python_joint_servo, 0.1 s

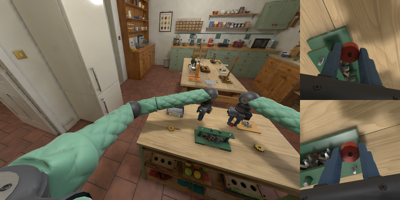R joints 67 57 -71 102 78 -92 -134, 776 -369 950, -1 0 -100, -7 -100 0, 28. L joints 67 9 -71 86 65 -101 128, 777 -168 945, 0 0 -100, 85 -53 0, 28. Torso joints 724. Base. Camera 148 22 1500, 77 25 -58, 31 -95 -1
right.servo_j([1.168, 0.991, -1.237, 1.773, 1.354, -1.607, -2.334])
right.gripper.move(0.028)
left.servo_j([1.167, 0.150, -1.244, 1.493, 1.138, -1.771, 2.241])
left.gripper.move(0.028)
torso.move(0.724)
base.move(0.000, 0.000, 0.000)

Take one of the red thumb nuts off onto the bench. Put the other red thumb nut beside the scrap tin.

right.servo_j([1.168, 0.924, -1.231, 1.634, 1.321, -1.593, -2.236])
right.gripper.move(0.000)
left.servo_j([1.194, 0.144, -1.260, 1.374, 1.146, -1.722, 1.982])
left.gripper.move(0.000)
